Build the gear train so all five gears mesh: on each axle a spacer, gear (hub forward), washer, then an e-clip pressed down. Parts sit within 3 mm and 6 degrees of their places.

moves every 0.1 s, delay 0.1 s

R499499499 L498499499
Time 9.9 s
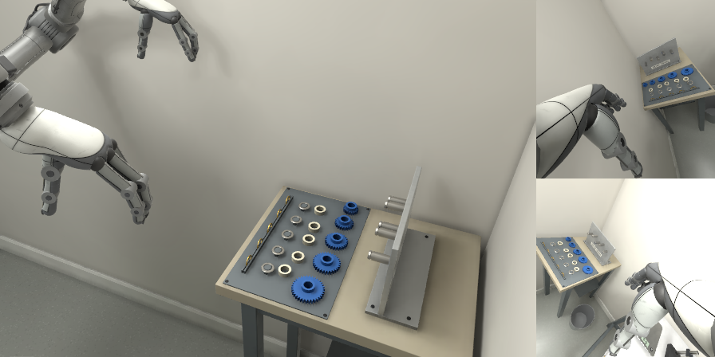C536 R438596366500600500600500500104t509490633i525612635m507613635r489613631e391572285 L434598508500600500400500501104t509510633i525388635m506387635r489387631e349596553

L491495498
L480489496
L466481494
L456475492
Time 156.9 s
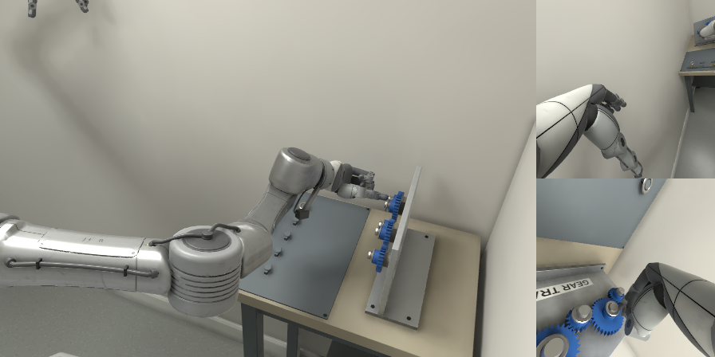C536 R558656447596517477513546588000t522548587i519550634m507547580r489543572e471621359 L363580540500600500413500450104t509510633i525388635m506387635r489387631e280589550

R502499498
R501500498500500501500
hold
hold
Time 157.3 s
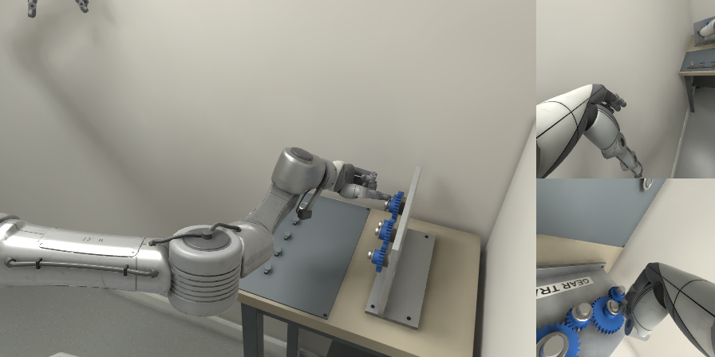C536 R559656447596518477513546588000t522548587i519550634m507547580r489543572e471621359 L363580540500600500413500450104t509510633i525388635m506387635r489387631e280589550

hold
R501501498i499503501
hold
R501502498i499504501
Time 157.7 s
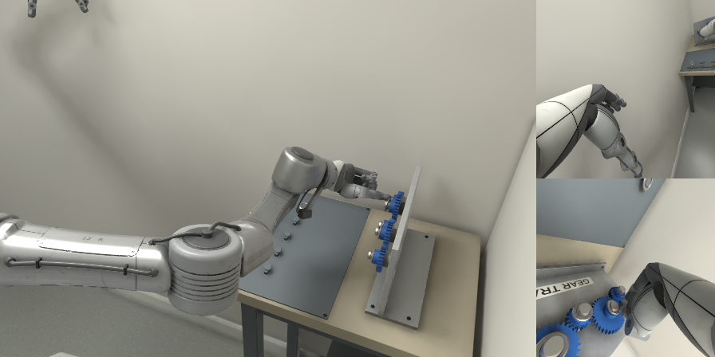C536 R559656447596518477513546588000t522548587i519550634m507547580r489543572e471621359 L363580540500600500413500450104t509510633i525388635m506387635r489387631e280589550

R501502498
R501502498
Ri499503501
R501501497i499504501
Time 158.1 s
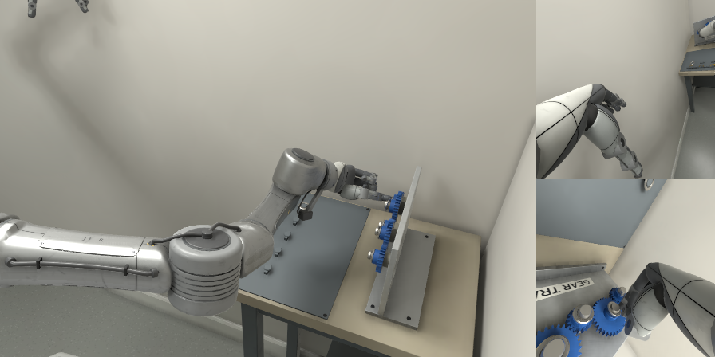C536 R560657447596518477513546588000t523548587i519551634m507547580r489543572e471621360 L363580540500600500413500450104t509510633i525388635m506387635r489387631e279589550

Ri500503501
hold
Ri500501500
R498499499
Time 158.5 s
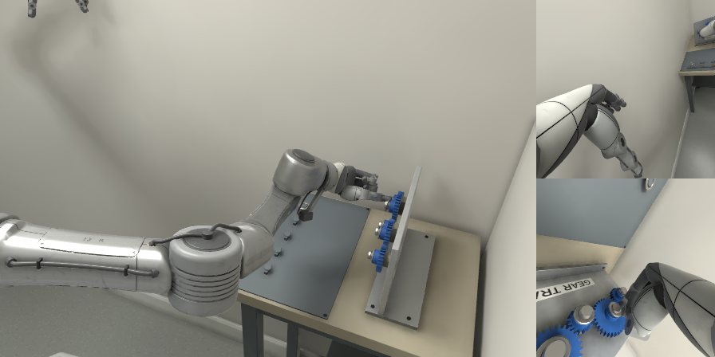C536 R560657447596518477513546588000t523548587i518554635m507547580r489543572e471622360 L363580540500600500413500450104t509510633i525388635m506387635r489387631e279589550

R496499500i500499500
R493499501i500501500
R490499502501501499500i500501500
R488500503505503496500i500499500
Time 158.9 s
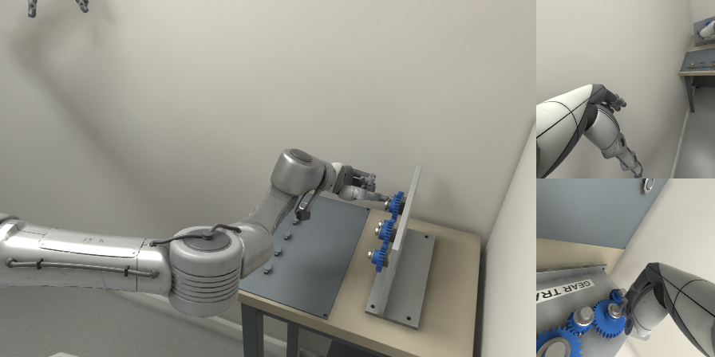C536 R558657447596518477513546588000t523548587i519553635m507547580r489543572e471622359 L363580540500600500413500450104t509510633i525388635m506387635r489387631e280589550

R488501503509506493500
R489502502513510489500
R490503501516513486500
R491504500518515484500
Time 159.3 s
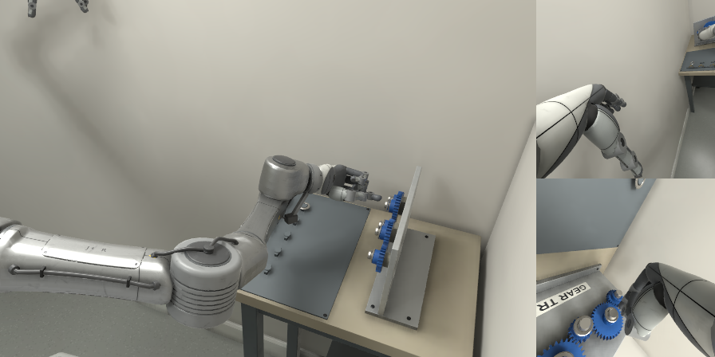C536 R554658448594511469527532591000t523548587i519552635m507547580r489543572e470629360 L363580540500600500413500450104t509510633i525388635m506387635r489387631e280589550

R493503499518514483500e491531520
R494503499516512485500
R496502499512509489500
R497501499506505494500
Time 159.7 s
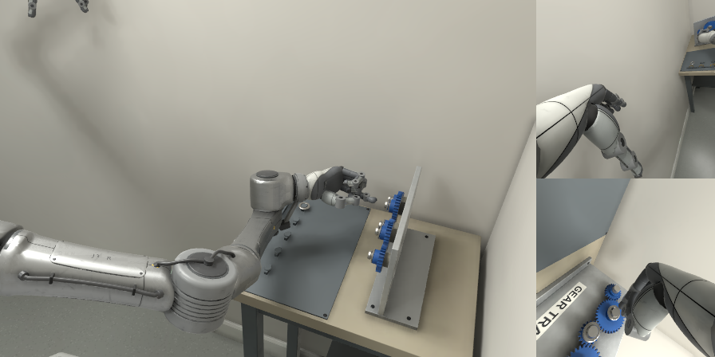C536 R551659447588502453547503588000t523548587i519552635m507547580r489543572e467641367 L363580540500600500413500450104t509510633i525388635m506387635r489387631e280589550

R499499499502502497500
hold
hold
hold
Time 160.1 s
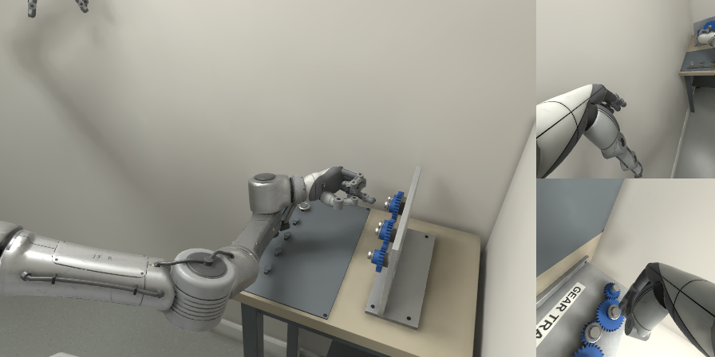C536 R551659447587501451549498587000t523548587i519552635m507547580r489543572e466643369 L363580540500600500413500450104t509510633i525388635m506387635r489387631e280589550

Rt499500508i499509502
Rt496492531i498523504
Rt490467545i497545503
Rt488448534i499544499
Rt491455514i500527498
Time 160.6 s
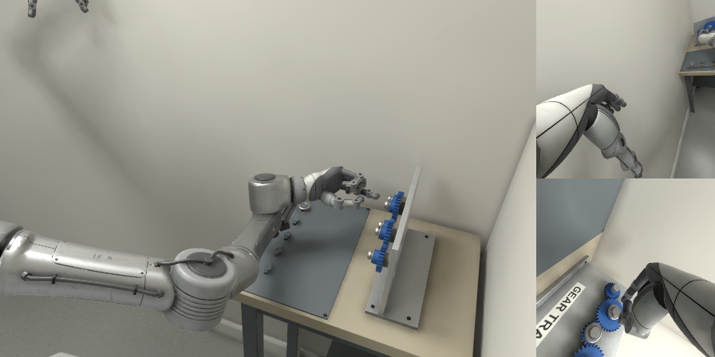C536 R551659448587500451549498587008t518538620i516578639m507547580r489543572e466643369 L363580540500600500413500450104t509510633i525388635m506387635r489387631e280589550

Ri500517496
Rt498490498
Ri500506498
Rt500501500i501500500
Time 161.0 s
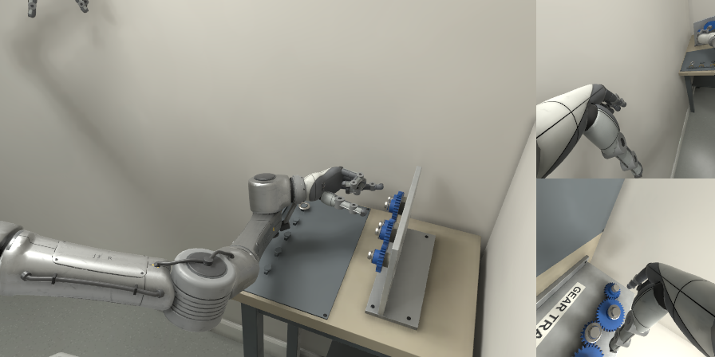C536 R551659447587500451549498587069t509493634i516609635m507547580r489543572e466643369 L363580540500600500413500450104t509510633i525388635m506387635r489387631e280589550

R500499498t501506500i500496500
Rt502509500i500494500
R501499497500499500500t502509500i500493499
R501499497500498500500t502510500
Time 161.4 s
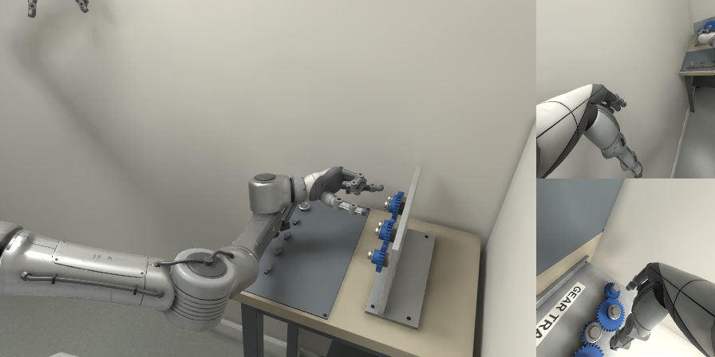C536 R551659447587500451549498587061t510498634i516601637m507547580r489543572e466643369 L363580540500600500413500450104t509510633i525388635m506387635r489387631e280589550

R502499496500498500500t502510497i500498498
R502499496500498500500t502510494i499497499
R503499496500498500500t503510491i500493496
R503499496500498500500t502509491i500490492
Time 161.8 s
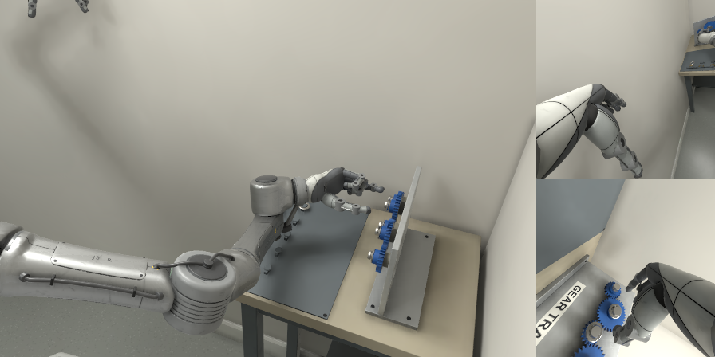C536 R552659446588500453547498588045t512511631i516597636m507547580r489543572e466643367 L363580540500600500413500450104t509510633i525388635m506387635r489387631e280589550

R503499496500498500500t501503496i500490490
R503499496500498500500t500501498i500491492
R504499495500498500500t500500499i500496496
R504499495499498500500t500501499i500498499
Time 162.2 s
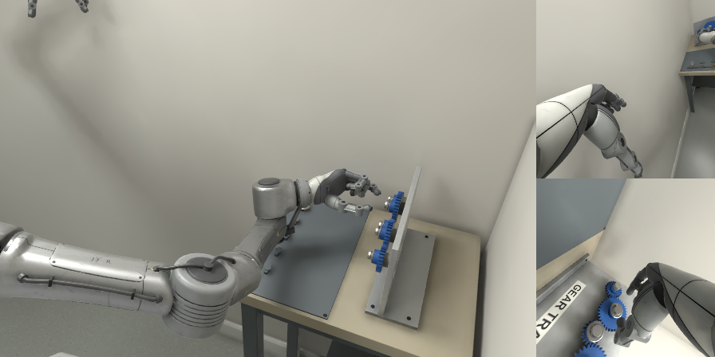C536 R553659446589500455545499589030t514518623i516582625m507547580r489543572e467642365 L363580540500600500413500450104t509510633i525388635m506387635r489387631e280589550

R504499495
R503499496500498500500t500502500
R503499496t500501501i501497499
R503499496500498500500t500501500i500499500
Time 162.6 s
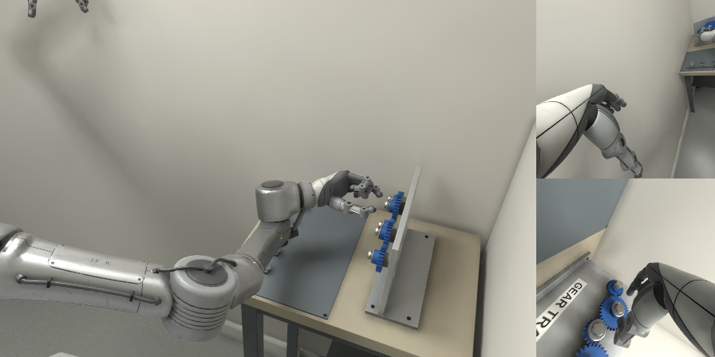C536 R555659444590500457543499590028t515519622i517580624m507547580r489543572e467642364 L363580540500600500413500450104t509510633i525388635m506387635r489387631e280589550

R503499497i500499500
R503500497500499501500t500501500i499502501
Rt500501500i500501500
R500499498500499500500
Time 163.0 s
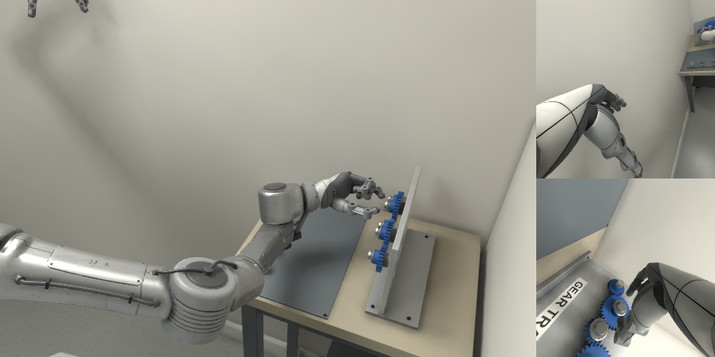C536 R557659444591500459541500591027t515520622i517579624m507547580r489543572e467641362 L363580540500600500413500450104t509510633i525388635m506387635r489387631e280589550

hold
hold
R503499497t500501500i500498500
R507499495t501505500i501495500
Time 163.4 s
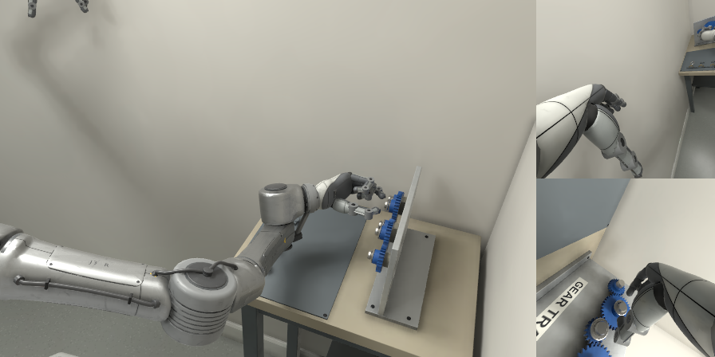C536 R557659443592500460540500592027t515521622i517580623m507547580r489543572e467641362 L363580540500600500413500450104t509510633i525388635m506387635r489387631e280589550

R508499495t501508500i501492500
R505499497t502510500i501490500
Rt501510500i500495500
Rt501505500i501495500
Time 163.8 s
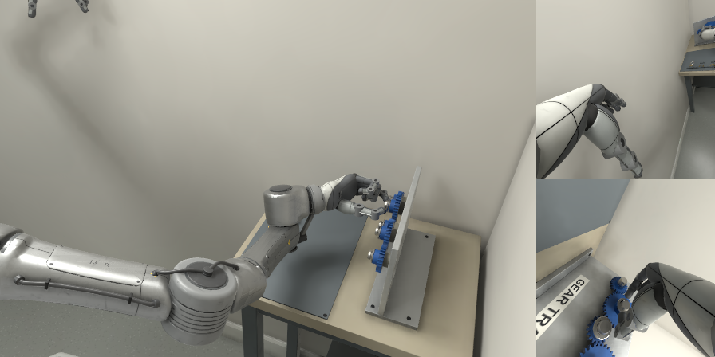C536 R560659442592500460540500592015t516529622i518572624m507547580r489543572e467641362 L363580540500600500413500450104t509510633i525388635m506387635r489387631e280589550

Rt500501500i500499500
R500499498t500504498i501494498m500500499r500500499
Rt500508497i501491496m500500496r500500497
Rt501511497i502488495r500500497
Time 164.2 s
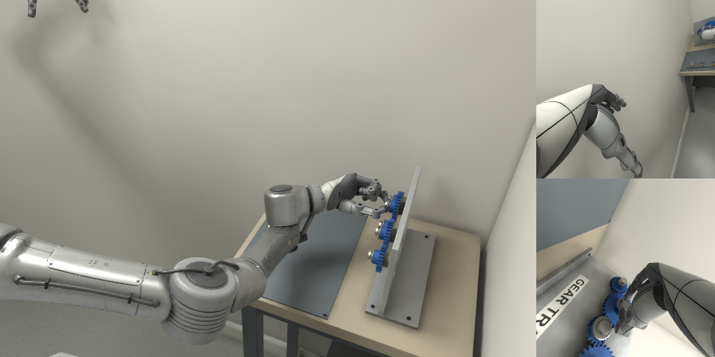C536 R560659442592500460540500592011t517532623i518570624m507547580r489543571e467641362 L363580540500600500413500450104t509510633i525388635m506387635r489387631e280589550

Rt501511497m500500497r500500497
Rt501512497m500500497r500500497
Rt501512496m500500497r500500497
Rt501512496m500500497r500500497
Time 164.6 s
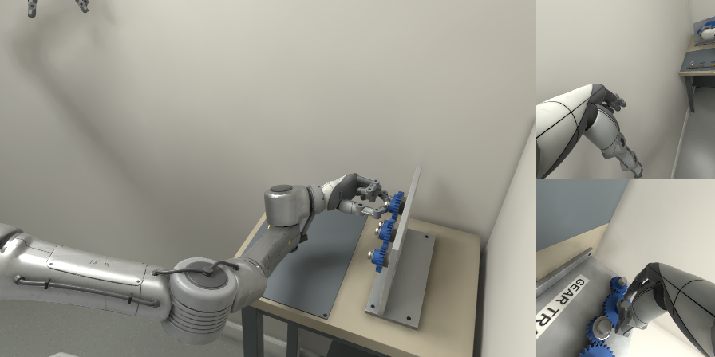C536 R560659442592500460540500592011t517532623i518570624m507547575r489543567e467641362 L363580540500600500413500450104t509510633i525388635m506387635r489387631e280589550

R500498498t501512496m500500497r500501497
R500498498498500501500
R501498498497500502500t501512496m500500497r500501497
R501499498496500502500
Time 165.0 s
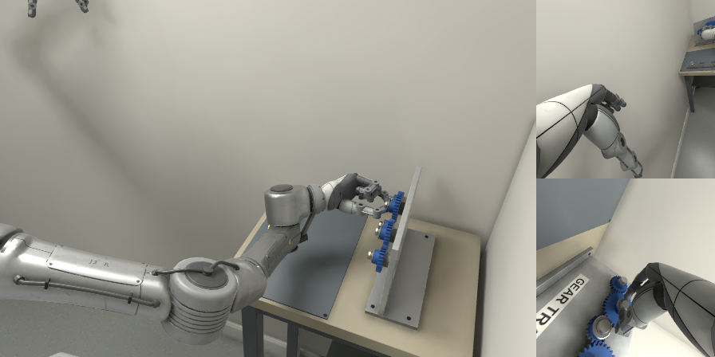C536 R560659442592500460540501592011t517532623i518570624m507547571r489544563e467641362 L363580540500600500413500450104t509510633i525388635m506387635r489387631e280589550

R501499498496500502500
R501499498495500502500t501512496m500501498r500502499
R501499498496500502500
hold
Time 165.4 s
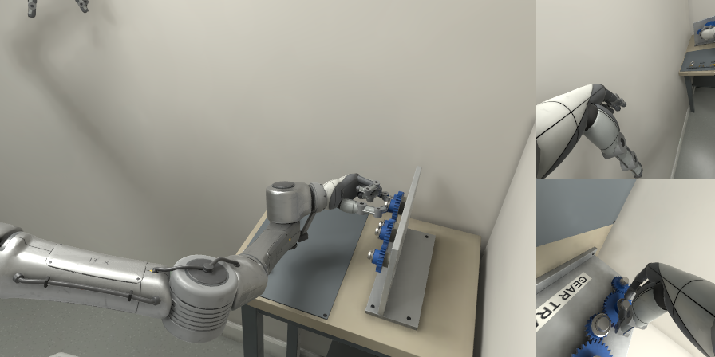C536 R560659442592500460540508591011t517532623i518570624m507547569r489545561e468639362 L363580540500600500413500450104t509510633i525388635m506387635r489387631e280589550

hold
Rt501509497i502491496m500501500
R502499497t500503499i500497499m500501500
Rt500499500i500501500m500499500
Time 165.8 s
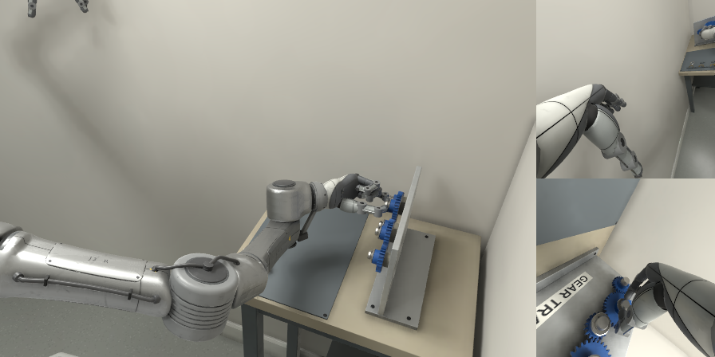C536 R560659442592501460540510591011t517532623i518570624m507548567r489547561e468638362 L363580540500600500413500450104t509510633i525388635m506387635r489387631e280589550

R501499498m500499500
R500499498t500499500i500502500
R499499499t500498500
R495499500t499496500i499504500
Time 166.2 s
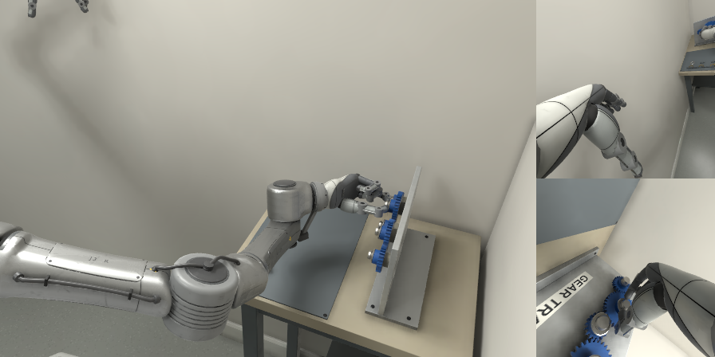C536 R561659442592501460540510591013t516531623i518571624m507548568r489547561e468638362 L363580540500600500413500450104t509510633i525388635m506387635r489387631e280589550

R490499503t499493500i499507500m500500504r500499503e501498503
R486499506503501505500t499492500i499509500m500499506r500499506
R484499509507503510500i499506500m500499509r500499506
R481502512511504516500m500500507r500499505
